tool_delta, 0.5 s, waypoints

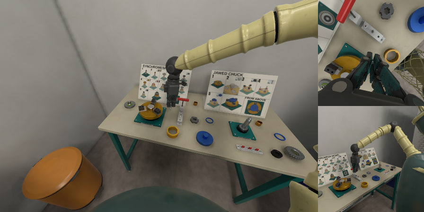R 74 409 514, 0 100 0, 9 0 -100, 6. Base. Camera 567, 0 64 77, 100 0 0

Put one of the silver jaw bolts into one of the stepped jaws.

R464493484500500417494 B500500500
